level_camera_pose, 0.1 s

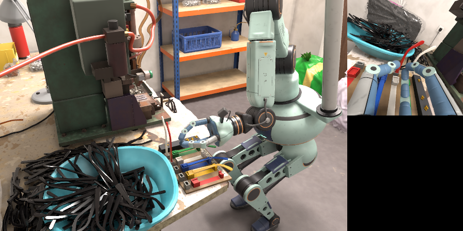R 19 509 748, -95 12 -29, -27 12 95, 11, tips 0 -21 146, 8 5 146, -9 5 146. Base. Camera 593, -1 49 87, 100 3 0
R505627437405512471473512595011t500500500i500500500m500500500 B500500500

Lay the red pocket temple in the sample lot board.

R501630436408512462462501593011
